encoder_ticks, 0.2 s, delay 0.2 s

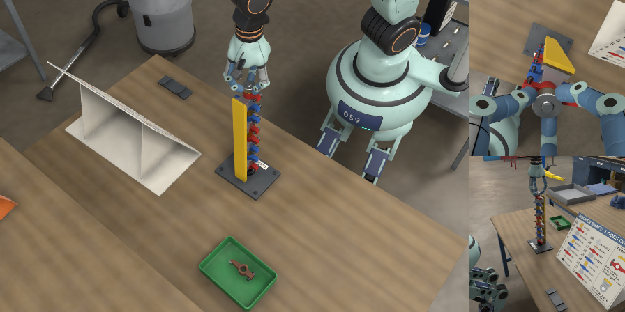R joints 28 4 93 5 73 76, 386 -197 369, 0 0 -100, -27 -96 0, 26, tips 0 -20 147, 20 7 146, -17 13 146. Torso joints 205. Base. Camera 1076 217 1171, -49 -33 -80, -53 85 -2
2371,2098,3109,2107,2883,2914,26,0,-20,147,20,7,146,-17,13,146,205,0,0,2048

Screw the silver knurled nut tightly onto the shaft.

2383,2101,3105,2109,2885,2904,12,0,-17,145,15,8,144,-15,8,145,205,0,0,2048
